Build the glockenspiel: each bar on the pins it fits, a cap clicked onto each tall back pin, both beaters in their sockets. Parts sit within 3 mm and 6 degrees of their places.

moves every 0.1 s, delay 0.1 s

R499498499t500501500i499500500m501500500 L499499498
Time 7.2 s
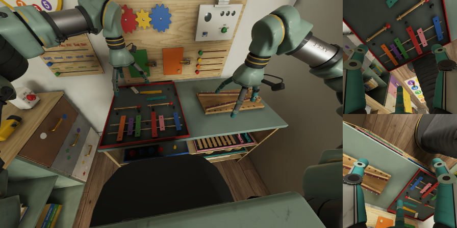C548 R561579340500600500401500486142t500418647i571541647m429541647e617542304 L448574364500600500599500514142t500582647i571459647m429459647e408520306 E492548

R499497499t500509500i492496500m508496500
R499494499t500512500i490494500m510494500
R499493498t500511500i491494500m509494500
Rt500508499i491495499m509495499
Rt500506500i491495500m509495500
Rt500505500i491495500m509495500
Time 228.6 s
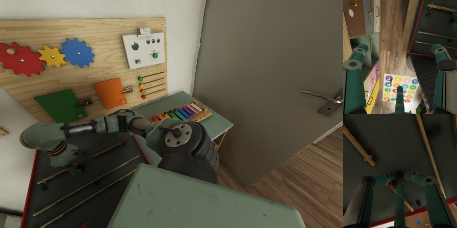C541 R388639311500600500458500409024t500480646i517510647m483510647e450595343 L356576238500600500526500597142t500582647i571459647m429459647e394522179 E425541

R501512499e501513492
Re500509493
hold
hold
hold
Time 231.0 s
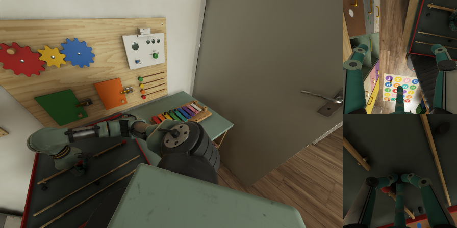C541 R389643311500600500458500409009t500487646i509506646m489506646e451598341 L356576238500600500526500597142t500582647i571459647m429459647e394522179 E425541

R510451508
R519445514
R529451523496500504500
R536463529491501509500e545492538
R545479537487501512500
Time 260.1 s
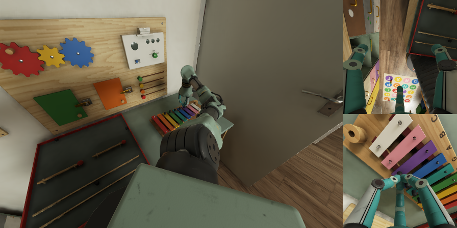C541 R521627423500600500440500420000t500494647i506505647m493504647e548585360 L356576238500600500526500597142t500582647i571459647m429459647e393522178 E425541

Rt500509496i488492493m510494494
Rt500510495i487492492m511494493
Rt500510494i487491491m512493492
Rt500511493i486490490m513492491
R500497498t500505498i493494496m505496497
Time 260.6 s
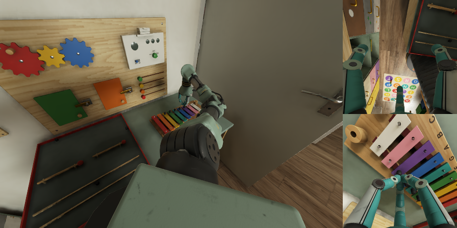C541 R521627423500600500440500420000t500495646i506505647m493504646e548585360 L356576238500600500526500597142t500582647i571459647m429459647e393522178 E425541

R496491496500501500500t500503498i495496497m503498498
R488485493500504500500
R470486486500510500500i495497497
R453493477500515500500
R440500471500519500500
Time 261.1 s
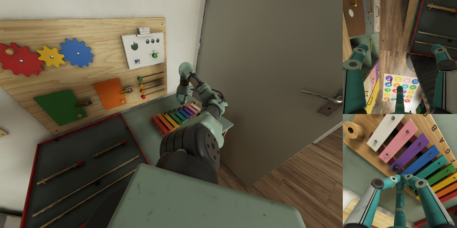C541 R513623419500600500433500426000t500494647i506505647m492505647e548581361 L356575238500600500526500597142t500582647i571459647m429459647e393522178 E425541

R435503468500521501500e488489510
R434504468500522501500t500503498e483488512
R434504468499522501500
R434504468499521501500
R434504468499521501500
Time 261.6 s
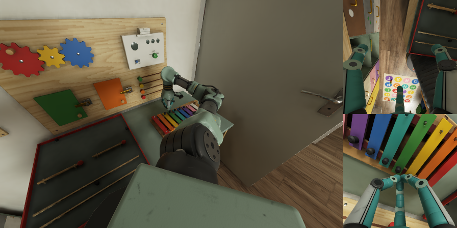C541 R486626407501600500414501449000t500494646i506505647m492505647e542576366 L356576238500600500526500597142t500582647i571459647m429459647e393522179 E425541

R434503468500521501500
R434503468500522501500
R434503468500522501500
R435503469500522501500
R435503470500522501500i496498497e432438511
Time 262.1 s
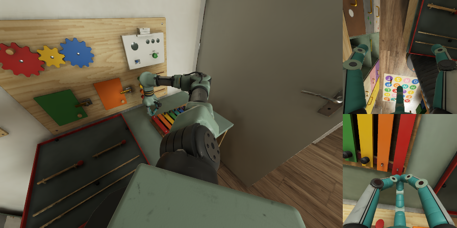C541 R459628394501600500403501477000t500494646i506505647m492505647e525558373 L356576238500600500526500597142t500582647i571459647m429459647e394522178 E425541

R434503470500521501500e423446505
R433504469500521501500e417450497
R434504469500521501500
R440503471500520501500m504497498
R450502475500517501500
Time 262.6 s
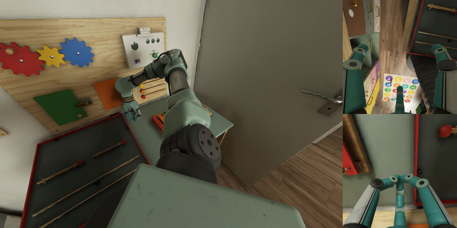C541 R433630382501600500400501507000t500494646i506505647m493505646e494537372 L356575238500600500526500597142t500582647i571459647m429459647e394522178 E425541

R466504482500511501500
R482506490
R493505495e483498495
R498503498e488497496
Re491496497
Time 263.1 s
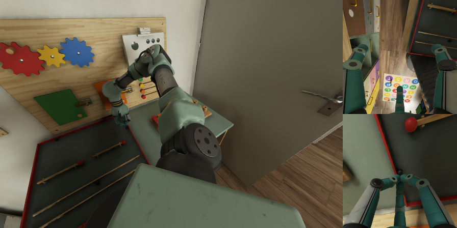C541 R423632378500600500401500517000t500494646i506505647m493504647e483535369 L356575238500600500526500597142t500582647i571459647m429459647e394522178 E425541

R501499499
hold
hold
hold
hold
R500507500
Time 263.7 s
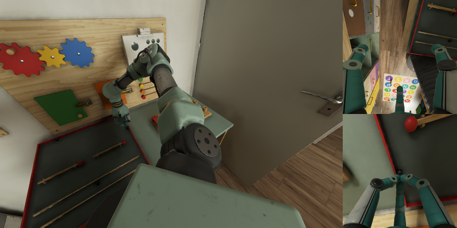C541 R423633378500600500401500517000t500494646i506505647m493504647e482535369 L356576238500600500526500597142t500582647i571459647m429459647e394522178 E425541

R499516500500501500500
R500519500
R500515500e486507497
R499509500e488502496
R498505500e487500495
